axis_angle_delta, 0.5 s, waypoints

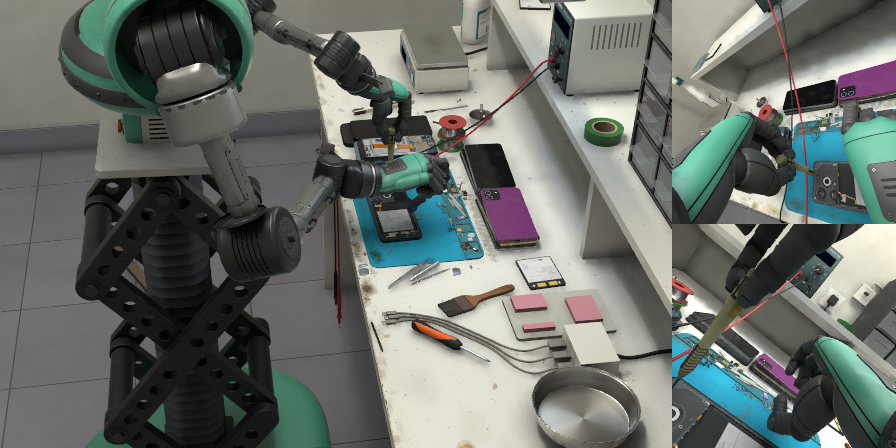R 429 51 816, 61 12 -79, 77 16 62, 16, tips 17 25 106, 17 68 107, 6 44 74, -10 41 66, -21 39 60. L 362 137 892, 2 4 -100, -84 -53 -4, 5, tips 15 -38 124, 24 -57 125, 6 -58 125, -10 -43 56, -22 -42 51. Base. Camera 75 -1509 1888, 9 81 -58, 99 -12 -1

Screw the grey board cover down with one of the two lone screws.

right position: 0.0 0.0 0.0; thumb: 0.0 0.0 0.1; index: 0.0 0.0 0.0; middle: 0.0 0.0 0.0; ring: 0.0 0.0 0.0; little: 0.0 0.0 0.0
left position: 0.0 0.0 0.1; rotation: -0.28 0.95 -0.13 0.1; gripper: 0.0; thumb: 0.0 -1.0 -0.4; index: -0.1 0.5 -0.2; middle: 0.0 0.6 -0.2; ring: -0.1 0.0 0.1; little: 0.1 0.1 0.0
base: 0.0 0.0 0.0
